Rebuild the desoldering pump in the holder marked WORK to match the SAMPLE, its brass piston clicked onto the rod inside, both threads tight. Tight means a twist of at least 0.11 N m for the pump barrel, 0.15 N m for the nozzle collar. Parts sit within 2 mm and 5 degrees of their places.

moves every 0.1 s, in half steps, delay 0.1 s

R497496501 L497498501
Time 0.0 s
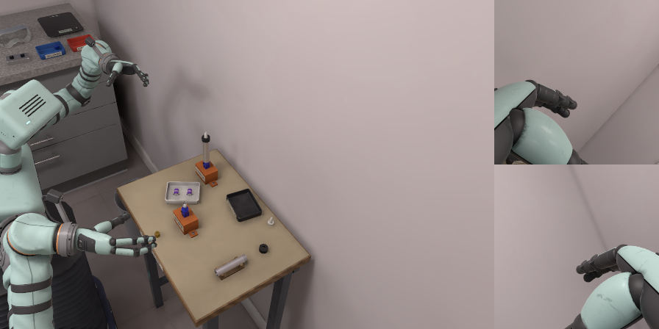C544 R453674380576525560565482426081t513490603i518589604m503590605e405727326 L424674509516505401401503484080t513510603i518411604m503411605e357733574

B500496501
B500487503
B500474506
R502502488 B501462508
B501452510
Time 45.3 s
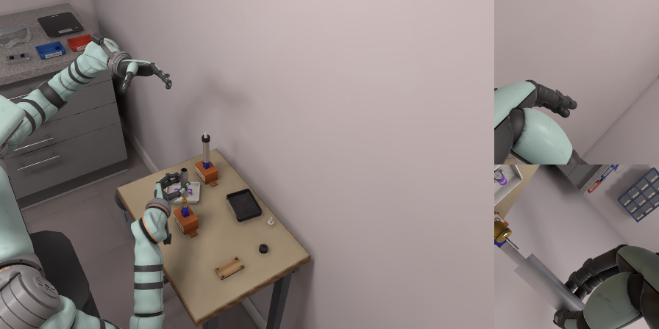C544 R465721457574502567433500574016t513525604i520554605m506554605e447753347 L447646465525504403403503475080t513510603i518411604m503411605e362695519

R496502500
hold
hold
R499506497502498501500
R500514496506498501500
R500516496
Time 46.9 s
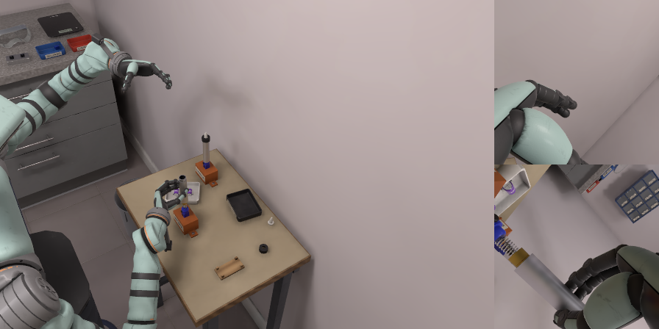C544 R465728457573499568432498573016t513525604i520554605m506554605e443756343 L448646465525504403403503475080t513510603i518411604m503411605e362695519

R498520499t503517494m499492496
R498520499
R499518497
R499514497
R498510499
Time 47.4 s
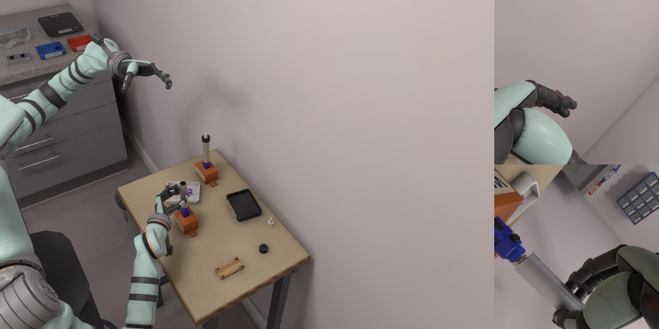C544 R465734457573499568432498573016t514525604i520554605m505554604e441757342 L448646465525504403403503475080t513510603i518411604m503411605e362695519

R498506499
R499502497
R499500497
hold
hold
Rt502513496i499493498m500494498
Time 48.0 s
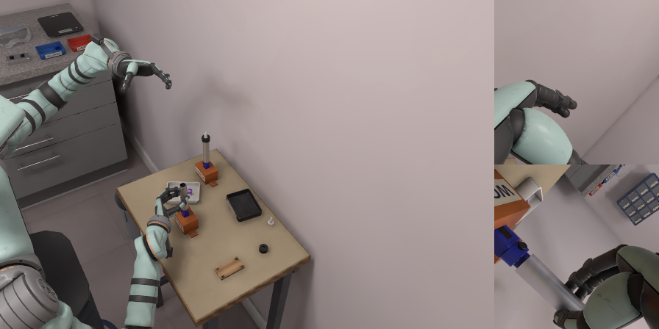C544 R465735457573499568432498573017t513525604i520554605m506554605e441757341 L448646465525504403403503475080t513510603i518411604m503411605e362695519

Rt501504499i500498499m500498499
Rt500499500i500501500m500501500
Rt500499500i500501500m500501500
Rt500499500i500502500m500502500
Rt500498500i500503500m500502500
Rt500494500i500506500m500506500
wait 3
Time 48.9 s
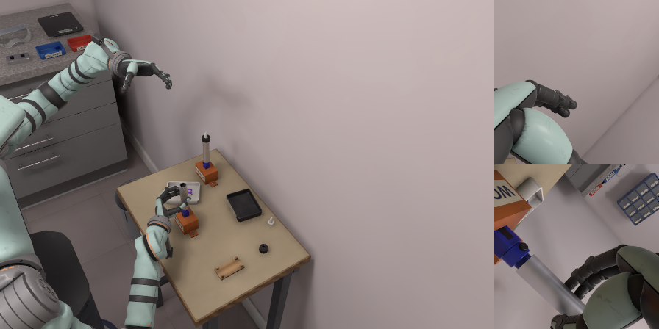C544 R465736457573499568432498573030t512518604i520561605m506561605e441757341 L448646465525504403403503475080t513510603i518411604m503411605e362695519

R498496499498500503500t500499500
R498492499488500509500
R500486500479498518500
R501486498474496522500
R501486498474496522500
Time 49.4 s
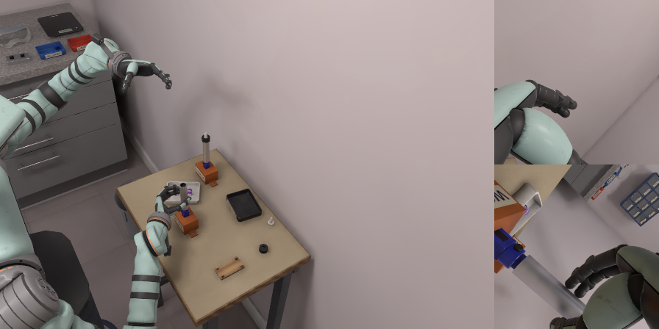C544 R465735457572514568432499573032t512517604i520562605m505562605e447753344 L447646465525504403403503475080t513510603i518411604m503411605e362695519

R500484500474496522500
R500484500474496522500
R500484500474496522500
R502486501474496522500e541458530
R502486501474496522500e538456530
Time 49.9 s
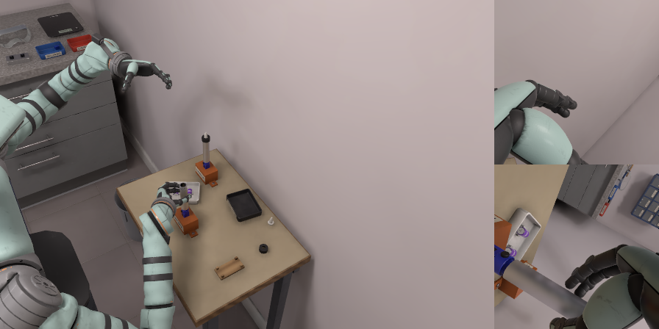C544 R465732457563545563429502570032t512517604i520562605m505562605e459743351 L448646465525504403403503475080t513510603i518411604m503411605e362695519

R502484501474496522500
R502486501474496522500
R502486501474496522500
R502486501474496522500
R502488501476496523500
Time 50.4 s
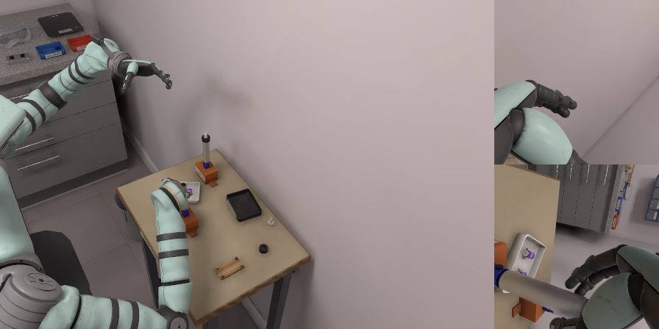C544 R466731457550569552426504567032t512517604i520562605m505562605e467732357 L448647465525504403403503475080t513510603i518411604m503411605e362695519

R502490501474496522500
R502492501474496522500
R502492501474496522500
R502494501474496522500
R502494501475496520500
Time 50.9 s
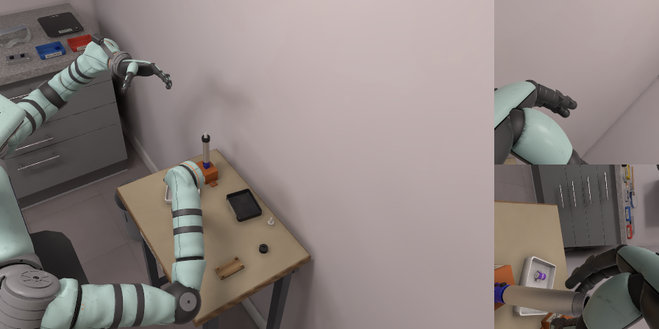C544 R466729458529590532422503562032t512517604i520562605m505562605e474716366 L448646465525504403403503475080t513510603i518411604m503411605e362695519

R502494501475496520500
R502494501474498522500
R500494500476498523500
R502494501477496521500
R503494499476488519500
